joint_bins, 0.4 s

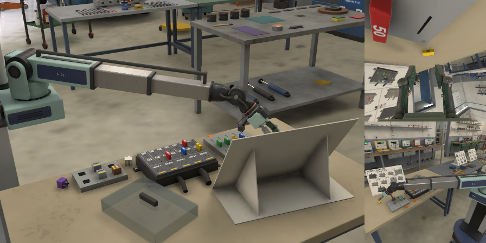R joints 42 85 214 214 -11 -39 -159, 811 -725 60, 46 -58 -68, 82 57 7, 43. Torso joints 601. Base. Camera -210 -1816 812, 44 79 -42, 87 -49 -2

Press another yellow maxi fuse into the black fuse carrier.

126 126 131 131 122 129 127 114 128 128 128 128
